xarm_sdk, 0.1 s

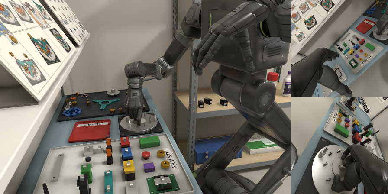R 376 -121 742, -1 0 -100, 41 91 0, 30, tips 16 16 108, 16 77 108, 6 45 63, -10 43 56, -22 42 51. L 302 263 1053, -1 0 -100, -91 41 1, 96, tips 15 12 123, 21 -106 124, 4 -106 125, -13 -107 122, -28 -104 102. Base. Camera 648 648 1185, -34 -86 -38, -92 38 -4
right.set_servo_cartesian([376.2, -121.1, 742.0, -179.7, -0.2, 155.5])
right.set_gripper_position(266)
right.move_thumb(15.9, 16.3, 107.7)
right.move_index(16.3, 77.4, 108.4)
right.move_middle(6.2, 45.3, 62.6)
right.move_ring(-10.5, 43.2, 56.0)
right.move_little(-22.1, 42.1, 51.2)
left.set_servo_cartesian([301.7, 262.6, 1052.6, 179.6, -0.1, -114.1])
left.set_gripper_position(850)
left.move_thumb(15.0, 12.0, 123.1)
left.move_index(21.1, -105.7, 124.2)
left.move_middle(4.0, -106.2, 125.3)
left.move_ring(-12.5, -106.9, 121.5)
left.move_little(-28.1, -104.4, 102.2)
base.move(0.0, 0.0, 0.0)

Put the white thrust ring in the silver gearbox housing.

right.set_servo_cartesian([377.1, -121.0, 743.7, -179.7, -0.3, 155.6])
right.set_gripper_position(134)
right.move_thumb(15.9, 19.3, 106.7)
right.move_index(16.8, 73.7, 107.6)
right.move_middle(6.1, 45.3, 62.5)
right.move_ring(-10.7, 43.4, 55.6)
right.move_little(-21.7, 42.1, 51.2)
left.set_servo_cartesian([301.6, 262.6, 1052.6, 179.6, 0.0, -114.1])
